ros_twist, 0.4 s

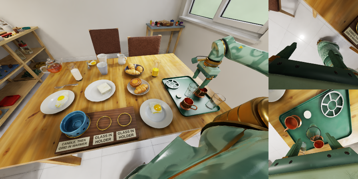R 307 -611 144, 1 0 -100, 83 -55 0, 82. L 366 402 189, -1 0 -100, 0 -100 0, 110. Base. Head -34 47. Camera 178 -44 518, 57 -38 -73, -55 -83 0

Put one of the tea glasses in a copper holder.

right_twist: {linear: {x: -0.002, y: -0.004, z: -0.041}, angular: {x: 0.00, y: 0.00, z: 0.02}}
right_gripper: {position: 0.082}
left_twist: {linear: {x: 0.000, y: 0.000, z: 0.000}, angular: {x: 0.00, y: 0.00, z: 0.00}}
left_gripper: {position: 0.110}
cmd_vel: {linear: {x: 0.000, y: 0.000}, angular: {z: 0.000}}
head: {pan: 0.00, tilt: 0.00}
